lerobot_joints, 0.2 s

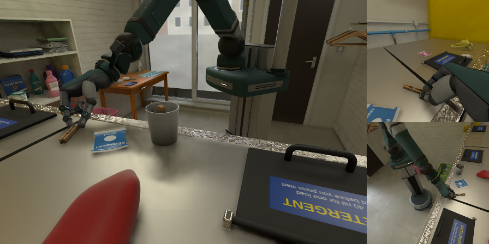R joints -24 40 92 -6 56, 700 328 1302, 20 64 -74, 95 -30 0, 1, tips 17 35 124, 16 58 126, 7 44 68. Torso joints 937. Camera 637 801 1489, -35 -84 -42, -92 40 -2
{"j1.pos": -24.2, "j2.pos": 39.7, "j3.pos": 92.5, "j4.pos": -6.0, "j5.pos": 56.3, "grip.pos": 1, "thumb_x.pos": 16.6, "thumb_y.pos": 34.8, "thumb_z.pos": 124.5, "index_x.pos": 16.3, "index_y.pos": 57.5, "index_z.pos": 125.9, "middle_x.pos": 6.7, "middle_y.pos": 43.8, "middle_z.pos": 68.4, "t1.pos": 936.7}

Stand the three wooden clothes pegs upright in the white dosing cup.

{"j1.pos": -24.2, "j2.pos": 38.7, "j3.pos": 92.6, "j4.pos": -5.2, "j5.pos": 56.0, "grip.pos": 0, "thumb_x.pos": 15.8, "thumb_y.pos": 39.9, "thumb_z.pos": 123.4, "index_x.pos": 16.4, "index_y.pos": 51.8, "index_z.pos": 124.1, "middle_x.pos": 6.7, "middle_y.pos": 43.8, "middle_z.pos": 66.3, "t1.pos": 936.6}
